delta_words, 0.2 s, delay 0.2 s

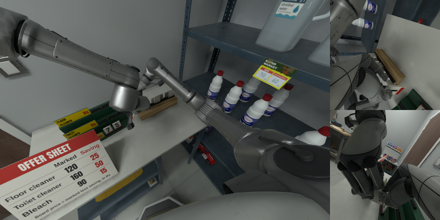R -172 454 432, -19 93 -30, -80 -33 -50, 0, tips 17 41 134, 18 57 136, 7 49 68, -12 47 60. L -146 444 404, -52 77 37, -78 -25 -58, 13, tips 15 -30 134, 17 -71 135, 7 -47 80, -11 -44 71. Base. Camera 656, 0 73 68, 100 0 0

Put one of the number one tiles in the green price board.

R left 1 open 1t502528488i506471485m500499500r500499500 L left 11 down 14 away 6 ccw 1 tipleft 1 close 8t500496500i500508500m500500500r500500499 B500500500
